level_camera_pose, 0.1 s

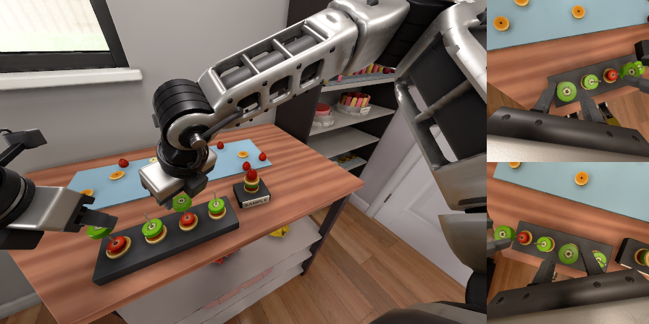R -133 257 233, -33 91 26, 61 0 79, 46. L -266 256 171, 2 91 42, 100 0 -6, 46. Base. Camera 388, 0 59 81, 100 0 0
R467564308467591526561500579046 L433564293502591542600500494046 B500500500

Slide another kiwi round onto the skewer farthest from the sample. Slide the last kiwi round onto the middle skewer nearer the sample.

R466562309 L433561294502591542600500494046
